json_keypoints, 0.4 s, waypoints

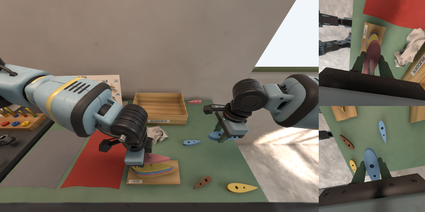R 394 -245 201, 0 0 -100, 100 0 0, 33. L 315 67 177, 0 -1 -100, 100 -1 0, 36. Base. Head 0 43. Camera 159 0 588, 73 0 -68, 0 -100 0
{"right": {"points": [394.5, -245.6, 321.3, 367.7, -245.3, 201.3, 420.7, -245.1, 201.2]}, "left": {"points": [315.2, 68.0, 297.5, 342.9, 67.0, 177.5, 287.3, 67.4, 177.5]}, "base": [0.0, 0.0, 0.000], "head": [-0.001, 0.752]}

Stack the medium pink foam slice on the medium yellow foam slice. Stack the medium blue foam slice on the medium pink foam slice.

{"right": {"points": [394.7, -245.7, 320.4, 367.9, -245.3, 200.5, 420.5, -245.2, 200.3]}, "left": {"points": [315.6, 67.4, 290.0, 343.6, 67.0, 170.1, 288.4, 67.2, 169.9]}, "base": [0.2, 0.0, 0.000], "head": [-0.001, 0.749]}
